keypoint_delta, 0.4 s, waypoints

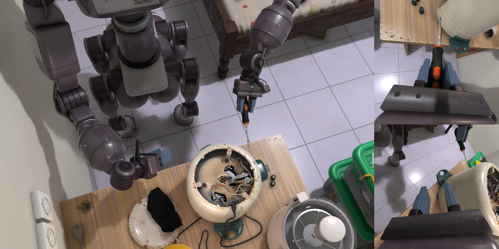R -93 1131 373, 63 55 55, 75 -63 -23, 33. L 199 1182 568, -11 64 -76, -97 -25 -8, 30. Camera 1281, -1 92 39, 100 1 0

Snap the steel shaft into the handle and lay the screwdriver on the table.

R500500500 L557522387606508500547485505
